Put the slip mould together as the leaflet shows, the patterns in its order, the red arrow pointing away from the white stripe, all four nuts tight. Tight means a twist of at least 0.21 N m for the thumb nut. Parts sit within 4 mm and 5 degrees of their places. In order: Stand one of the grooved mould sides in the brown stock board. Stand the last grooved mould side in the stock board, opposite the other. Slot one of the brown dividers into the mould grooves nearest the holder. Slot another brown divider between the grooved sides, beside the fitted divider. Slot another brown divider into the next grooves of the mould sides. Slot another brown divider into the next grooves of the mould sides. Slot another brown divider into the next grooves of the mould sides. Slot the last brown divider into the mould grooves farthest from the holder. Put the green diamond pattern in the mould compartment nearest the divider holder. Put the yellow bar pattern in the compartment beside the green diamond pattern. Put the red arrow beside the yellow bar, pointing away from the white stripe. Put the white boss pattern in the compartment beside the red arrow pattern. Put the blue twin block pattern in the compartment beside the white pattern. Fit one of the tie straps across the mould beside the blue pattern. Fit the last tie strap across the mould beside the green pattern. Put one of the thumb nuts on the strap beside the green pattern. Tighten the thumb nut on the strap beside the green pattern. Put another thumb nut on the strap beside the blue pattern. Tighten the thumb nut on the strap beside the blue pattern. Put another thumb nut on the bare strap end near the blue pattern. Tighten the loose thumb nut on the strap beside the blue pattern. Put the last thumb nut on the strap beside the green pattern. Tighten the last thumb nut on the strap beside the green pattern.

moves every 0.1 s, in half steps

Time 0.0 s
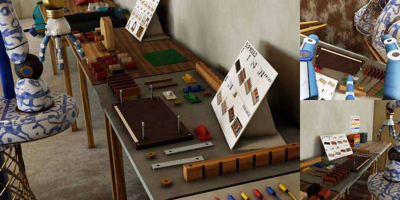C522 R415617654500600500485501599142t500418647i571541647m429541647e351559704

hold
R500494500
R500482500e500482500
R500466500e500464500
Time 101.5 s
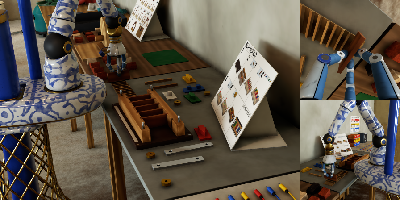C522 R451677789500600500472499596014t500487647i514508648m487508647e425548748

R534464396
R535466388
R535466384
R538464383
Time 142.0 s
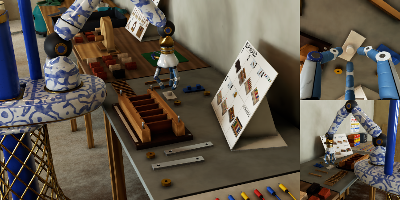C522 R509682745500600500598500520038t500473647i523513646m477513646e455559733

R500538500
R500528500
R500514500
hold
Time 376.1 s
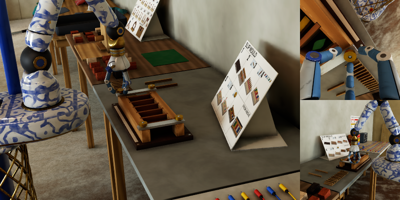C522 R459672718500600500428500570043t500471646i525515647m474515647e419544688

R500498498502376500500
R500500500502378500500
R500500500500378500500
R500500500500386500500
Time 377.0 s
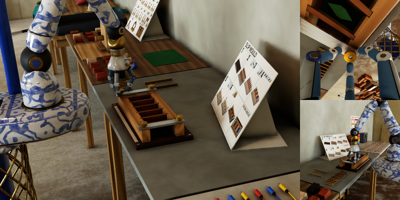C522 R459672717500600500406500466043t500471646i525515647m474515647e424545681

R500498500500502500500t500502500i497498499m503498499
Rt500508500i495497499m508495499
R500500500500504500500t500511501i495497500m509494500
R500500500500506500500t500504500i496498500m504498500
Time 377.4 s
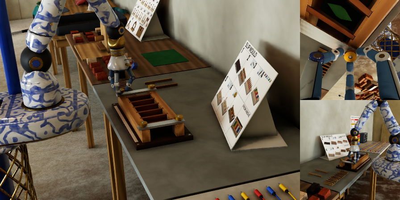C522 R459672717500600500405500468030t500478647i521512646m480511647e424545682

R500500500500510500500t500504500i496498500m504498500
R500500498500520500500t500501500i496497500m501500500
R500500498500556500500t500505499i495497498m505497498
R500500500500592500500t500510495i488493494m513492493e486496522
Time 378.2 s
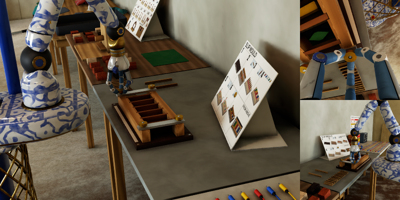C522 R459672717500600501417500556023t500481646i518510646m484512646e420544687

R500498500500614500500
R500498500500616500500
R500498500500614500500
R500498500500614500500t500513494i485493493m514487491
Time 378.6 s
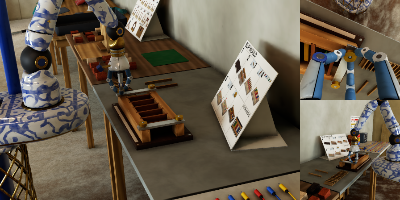C522 R459672717500600500496500600023t500481646i517510646m484511646e418544690

R500498500500614500500
R500498502498614500500t500514493i485493492
R500498502498614500500
R500498500500614500500t500514494i486493493m515487491e484502524
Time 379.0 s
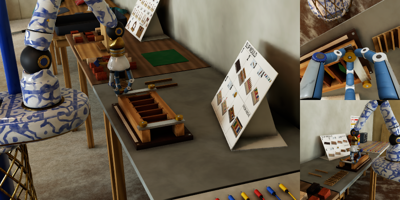C522 R459672717500600500572500570023t500481646i516510645m483510646e415545694

R500498500500614500500
R500498500500614500500
R500498500500614498500
R500498502500614498500
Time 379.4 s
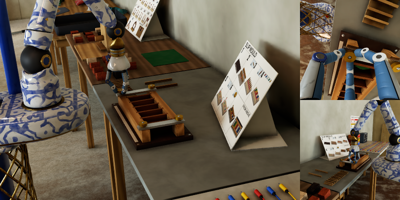C522 R459672717500600500600500494023t500481646i516510646m483510646e412545699

R500498502500614500500
R500498502500614500500i488492494m515487491
R500498502500616500500
R500498502500614500500t500513494i490492494m514488491
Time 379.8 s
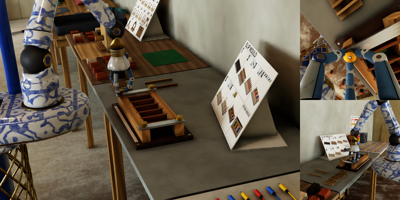C522 R459672717500600500570500429023t500481646i516511646m482510647e410546703

R500498502500614500500t500512494e477510531
R500498502500614500500m513488492
R500498502498614500500
R500498502498614500500m514487491
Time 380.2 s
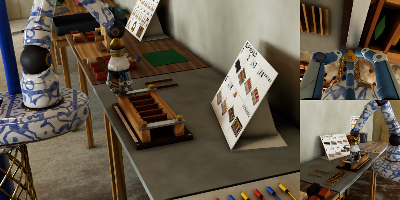C522 R459672717500600500484500401023t500481646i517511646m483511646e405549710

R499498504500614498500
R500498502500606498500i488492493m514486490
R500498502500568500500
R499498504500526500500t500513494i486491493m514485491
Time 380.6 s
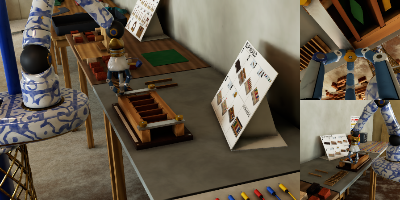C522 R458673717500600500424500435023t500481646i518511646m484511646e402551716

Rt500514493i485491492m515484490
hold
Rt500511495i488493494m512489493
Rt500504498i496497498m504496498
R500498502500496500500t500499500i501500500m499500500
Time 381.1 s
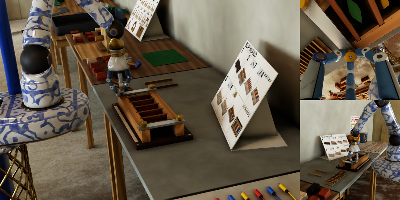C522 R459672718500600500422501437025t500481646i518511646m484512646e401551716

R500498502500488500500t500498500i501500500m499500500
R500498502500474502500t500498500i501500500m498500500
R500500500500440502500t500498500i501500500m498500500
R500500498500406500500t500494500i504501499m495502499
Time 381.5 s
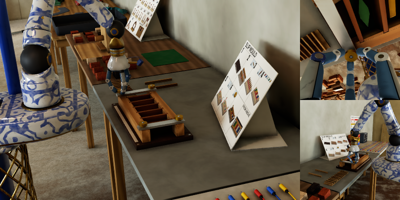C522 R458672718500600500445500416030t500478646i521513647m481512646e403550714

R500500498500388500500t500492500i507503499m494503500
R500500498500386500500i505502500m494502500
R500500498500386500500i502501501
R500500498500386500500
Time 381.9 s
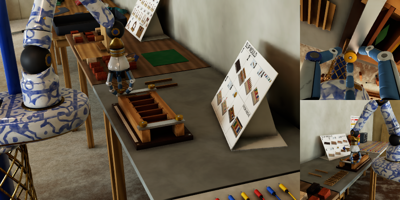C522 R459672718500600500525500403043t500471646i526515647m475514646e407547707

R500498500502386500500
R500498500502384502500e516494478
R500500500500386502500
R500500500500386500500
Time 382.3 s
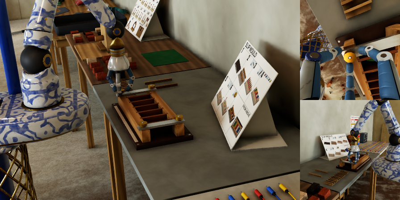C522 R459672718500600500589500454043t500471646i526515647m475514646e410546702

R500500498500386500500
R500498498500386500500
R500500500500388500500
R500500500500388500500
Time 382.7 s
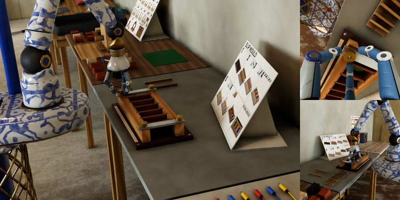C522 R459672717501600500594499535043t500471646i526515647m475514646e413545697

R500500500500386502500
R500498500500386502500
R500500500502386502500
R500500500502386500500
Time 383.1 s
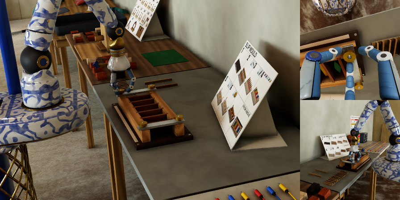C522 R459672718500600500537500593043t500471646i525515647m475514646e416544693

R500500498500386500500
R500498500500386500500
R500500500500386500500
R500500500500386500500e508500489
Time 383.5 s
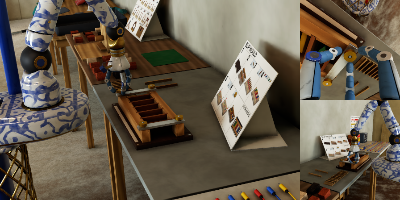C522 R459672717500600500456500590043t500471646i525515647m475514646e419544688

R500500498500388500500
R500500500500386500500
R500500500500386500500
R500500500500386500500
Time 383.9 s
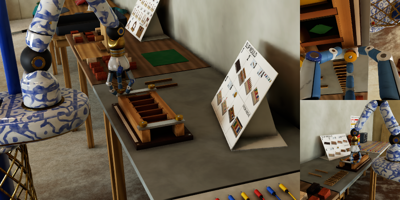C522 R459672717500600500404500527043t500471646i525515647m475514646e421545685

R500500500500386500500
R500498500500394500500
R500498500500432500500
hold
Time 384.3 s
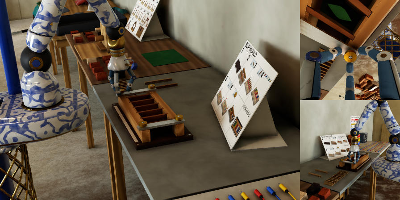C522 R459672717501600500406500467043t500471646i525515647m475514646e424545682

hold
hold
Rt500505501i495497500m504498501
Rt500510501i490494500m509495501
R500500500500504500500t500503499i495497498m505497498
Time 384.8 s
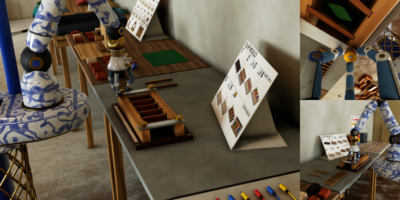C522 R459672717501600500406500467034t500476647i521512647m478513647e424545682

R500500500500506500500t500512495i484491493m516491493
R500500500500510500500t500504500i499500500m504498500
R500500500500520500500t500508498i489494496m510494496
R500500500500556500500t500516493i478488488m521488488
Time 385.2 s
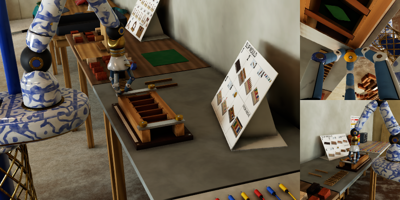C522 R459672717500600500403500475025t500480646i518510646m483510646e424545682

R500500500500592500500t500521488i472485481m526484481
R500500500500610500500t500516492i477489487m521487487
R500500500500614500500t500516491i477490486
R500498500500616500500t500516492i477491487e482498523
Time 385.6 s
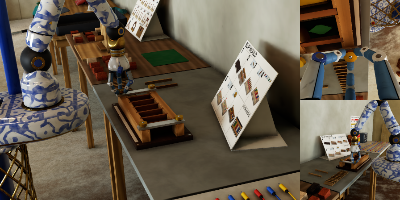C522 R459672717500600500412500547022t500481645i518508646m484511645e422545685

R500498500500616500500m520486487
R500500502500614500500
R500500502500614500500i476492487
R500498502500614500500
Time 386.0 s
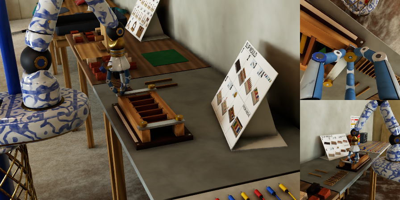C522 R459673717500600500476500597022t500481646i518508646m484510645e418544690

R500498502500614500500
R500500502500614500500
R502500502500614500500t500516492i476493487m520486487
R502498502500614500500
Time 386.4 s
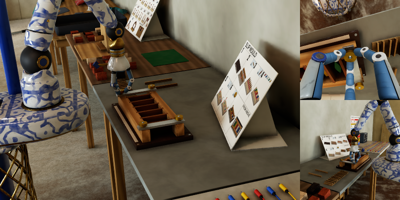C522 R458673717500600500556500583022t500481646i517508646m484510646e416545693

R502498502500614500500
R502500500500614500500e484502526
R502500500500614500500i477494488
R502498500498614500500
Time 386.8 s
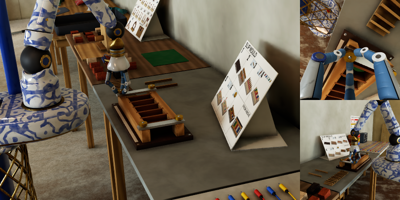C522 R458673717500600501599500515022t500481646i516509645m483509646e413545698

R502498500498614500500
R502500500500614500500
R500500500500614498500
R500498500500614498500
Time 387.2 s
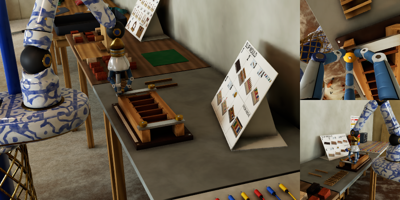C522 R459673718500600500577500436023t500481646i516510645m482509646e410546703

R500498500500614500500
R500500500500614500500
R500498500498614500500i479491488m522489487
R498498500498614500500e476514537
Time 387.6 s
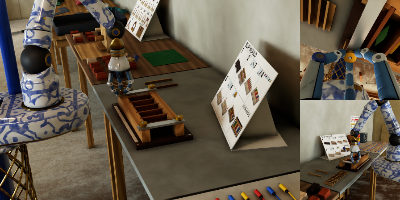C522 R459673718500600500505500400023t500481645i515510646m482509646e407548708

R498500500500614500500
R498498500500614500500
R498498500500608500500t500514493i478492488m522487486
R498498502500568500500
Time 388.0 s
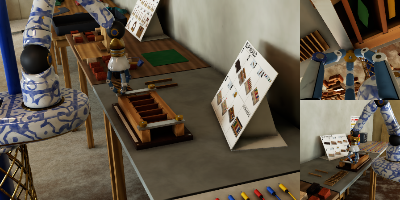C522 R459673717500600500430500428022t500482645i516510646m483510646e403551715

R498498502500526500500
hold
hold
Rt500511495i483494492m517490491
R498498502500494500500t500504499i494498498m506496498
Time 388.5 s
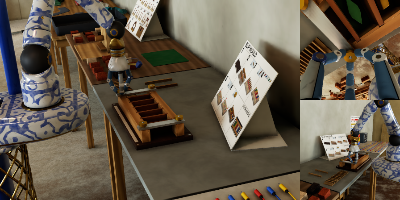C522 R459673717500600500422500437023t500482645i517510646m483510646e402552716

R498498502500488500500t500499500i501500500m499500500
R498500502500474500500t500499500i501500500m499501500
R498500500500440500500t500499499i501501499m499501499
R500500498500406500500t500498499i501501499m498501499
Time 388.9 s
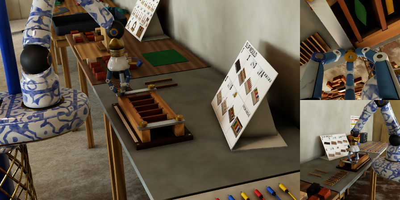C522 R459673718500600500438500422027t500479646i519511647m481511646e403550714

R502500498500388500500t500494500i504502499m495503500
R502500500500386500500t500493501i507503500m494504501
R500500500500386500500t500494501i505503501m495503501
R500498498500384500500
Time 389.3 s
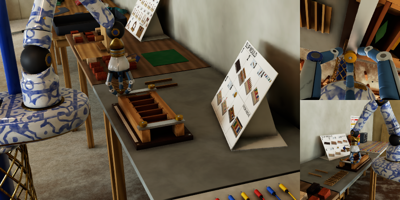C522 R459673718500600500515500401040t500473646i525514646m476514646e407548707

R500498498500384502500e516492476
R500500500500386502500t500499500
R500500502500388500500
R500500500502386500500
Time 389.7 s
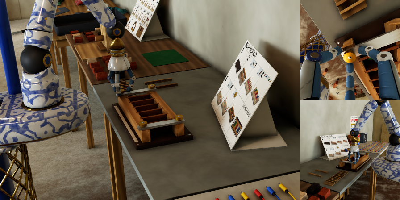C522 R459673718500600500584500445043t500471646i525515647m475515646e411546702

R498500498502386502500
R500498500500386500500
R500498500500386500500
R500500500500386500500
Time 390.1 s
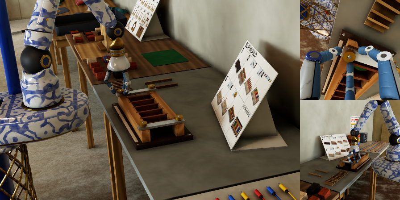C522 R459673718500600500597500526043t500471646i525515647m475515646e414545697

R500500498500386502500
R500500500500388502500
R500500500500388500500
R500500500502386500500e508500487
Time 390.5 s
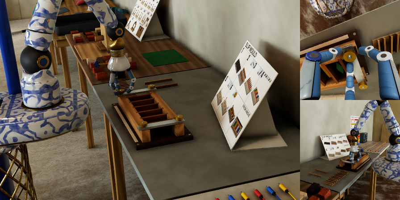C522 R459673717500600500546500589043t500471646i525515647m475515646e417545693

R500500500500386500500
R500500500500386500500
R500498500500386500500
R500498498500386500500
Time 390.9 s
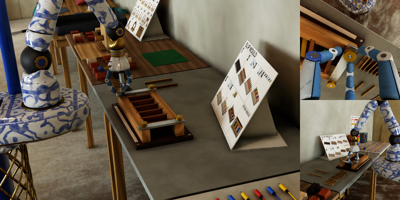C522 R459673717500600500466500594043t500471646i525515647m475515646e419545689

R500500500500386500500
R500502500500386502500
R500500500500386500500
R500498500500386500500
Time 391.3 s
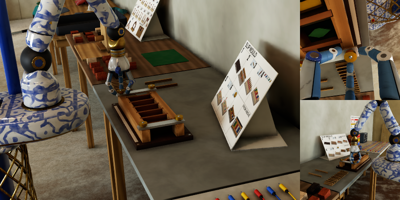C522 R459673717500600500407500537043t500471646i525515647m475515646e422545685

R498498500500386500500
R500500500502394500500
R500500500502432500500
R500500500500474500500
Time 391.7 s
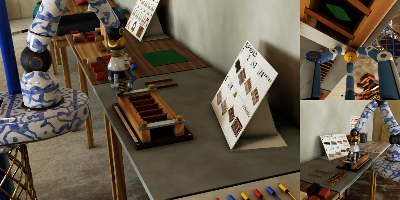C522 R459673717500600500404500471043t500471646i525515647m475515646e424545681

hold
hold
R500500498500502500500t500502500i498498500m502499500
R500500498500504500500t500508500i493495500m507496500
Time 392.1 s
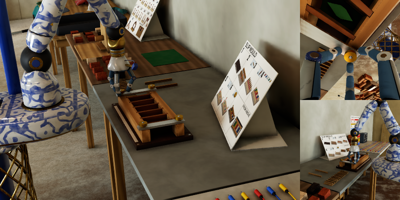C522 R459673717500600500406500467042t500471646i525515647m475515646e424545681

R500500500500504500500t500504500i498498500m503498500
R500500500500506500500t500506498i491495497m509495497
R500500500500510500500t500501500i498499500m502499500
R500498500500520500500t500503501i496498501m503498501
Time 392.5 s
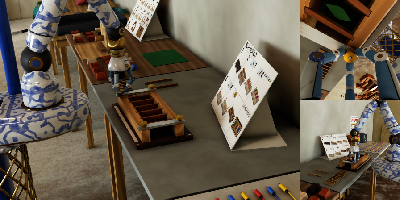C522 R459673717500600500404500471028t500478645i519511646m481511646e424545682

R500498500500556500500i502501501m498501501
R500500500500594500500t500504501
R500500500500612500500t500506497i489494495m510494495e484498526
R500500500500614500500t500512493i481489490m518489490
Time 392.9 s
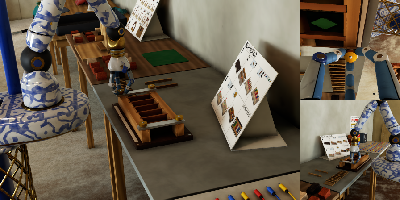C522 R459673717500600500404500528026t500481647i519510647m481511646e422545685

R498500502500614500500t500514492i478489488m520488489
R500498500500616500500
R502498500498614500500t500516492i476490487m521488488
R502498500498616500500t500517491i475490486m522487487
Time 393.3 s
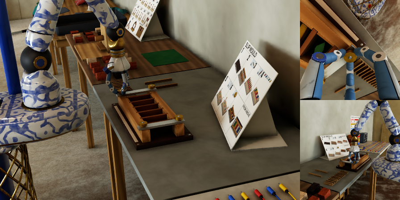C522 R459673717500600500457500590023t500481645i518508646m483510645e420545689

R500498502500616500500
R502498500500616500500
R502498500500614500500
R502498502500614500500
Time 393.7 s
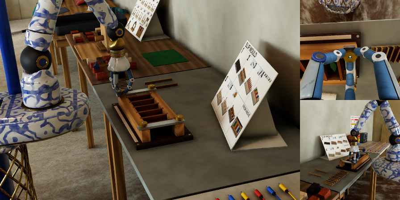C522 R459673717500600500539500592022t500481645i518507646m483509645e417545692

R502498500500616500500
R502498500498616500500e482502525
R502498500498614500500
R502498500500606498500
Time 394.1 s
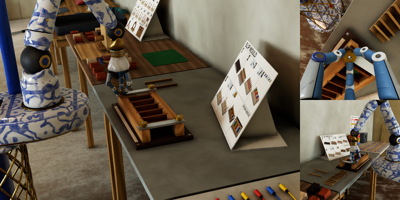C522 R459673717500600500594500533022t500481645i517507646m483509645e414545697

R502498500500568498500
R502496500500526500500t500516492i476492487m521487487
hold
hold
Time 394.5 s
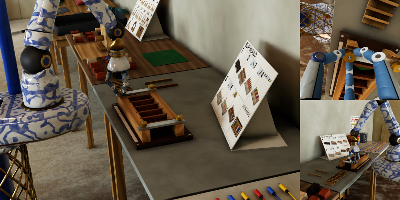C522 R459673718500600500600500502022t500481646i517508646m482508646e413545699

hold
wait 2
Rt500516492i478491487
hold
hold
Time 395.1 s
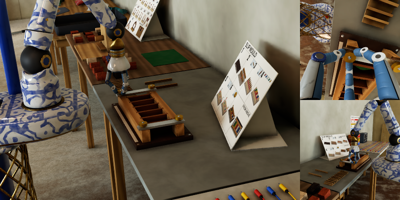C522 R459673718500600500600500502022t500481646i517508646m482508646e413545699

hold
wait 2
R502498498500544500500
R502498500500580500500
R500498500500562500500
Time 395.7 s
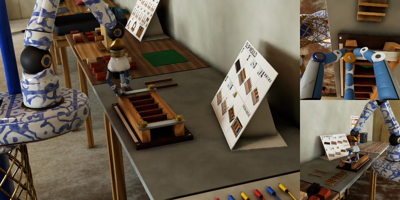C522 R459673718500600500596500474022t500481646i517508646m482508646e412546700

R500496500500524500500
hold
hold
Rt500515493m523488487
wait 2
R500494500
Ri479491488m523489486
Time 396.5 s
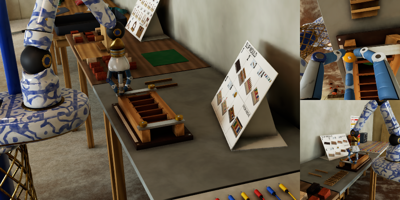C522 R459673718500600500593500464023t500481646i516508646m482509646e412546701

hold
hold
R502496500500536500500
R502496500500564500500t500514494i480491489m522489487
R500494500500550500500
